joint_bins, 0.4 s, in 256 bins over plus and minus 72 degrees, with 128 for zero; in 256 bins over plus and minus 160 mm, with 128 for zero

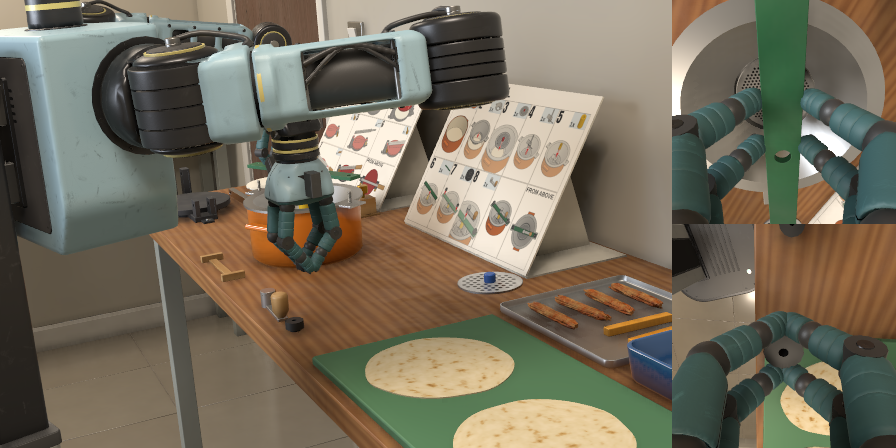R joints 94 38 -100 132 -93 82 -74, 311 -79 126, 0 0 -100, 98 -20 0, 0, tips 19 -2 130, 19 4 130, -19 3 129, -19 -4 130. L joints 104 47 -112 76 -81 77 35, 577 317 156, 8 1 -100, 98 15 9, 21, tips 19 17 131, 19 -20 131, -19 -19 131, -19 18 131. Torso joints 770. Base. Camera -392 -1075 490, 59 77 -25, 78 -62 -8

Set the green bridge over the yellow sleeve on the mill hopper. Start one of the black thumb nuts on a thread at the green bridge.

128 128 128 128 128 128 128 0 128 128 128 128 128 128 128 128 128 128 128 128 126 127 128 126 129 127 126 15 128 128 128 128 129 127 128 128 128 128 128 128 128 128 128 128
